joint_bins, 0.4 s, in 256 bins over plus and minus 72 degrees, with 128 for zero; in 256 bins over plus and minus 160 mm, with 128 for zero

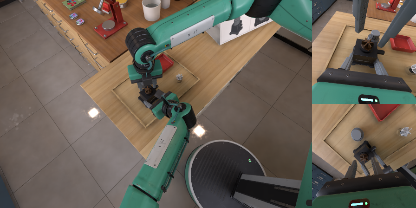R joints 93 15 -99 75 -86 82 -77, 671 -24 118, 0 1 -100, -69 -73 -1, 45. L joints 75 22 -102 104 15 -67 91, 648 -18 40, 79 -20 -58, -24 -97 1, 62. Torso joints 639. Base. Camera 469 193 615, 24 -31 -92, -83 -55 -3

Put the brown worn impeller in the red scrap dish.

125 128 127 127 126 125 128 103 128 128 128 128 128 128 128 113 128 128 128 128
